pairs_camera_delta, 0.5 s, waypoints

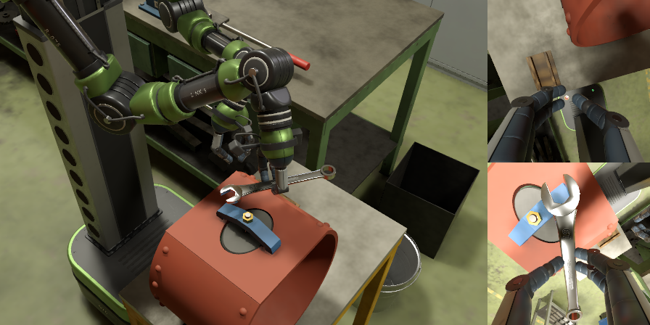R 58 38 1034, 0 65 76, -27 -73 62, 14, tips 0 -15 144, 12 16 146, -12 15 146. L -24 -17 1315, 8 79 61, -88 34 -33, 9, tips 0 14 145, 12 -13 147, -12 -13 147. Base. Camera 1169, 1 -68 -73

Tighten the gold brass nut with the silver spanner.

R: position x=+34 y=+11 z=-3 rotation rx=-0.3 ry=-0.3 rz=+0.3 grip=-14 thumb thumb_x=+0 thumb_y=+24 thumb_z=-12 index index_x=+0 index_y=-22 index_z=-10 middle middle_x=+0 middle_y=-23 middle_z=-12 | L: position x=+0 y=+0 z=+0 grip=-1 thumb thumb_x=+0 thumb_y=+0 thumb_z=+0 index index_x=+0 index_y=+1 index_z=-1 middle middle_x=+0 middle_y=+0 middle_z=+0 | base forward=+0 left=+0 turn_left=+0.0
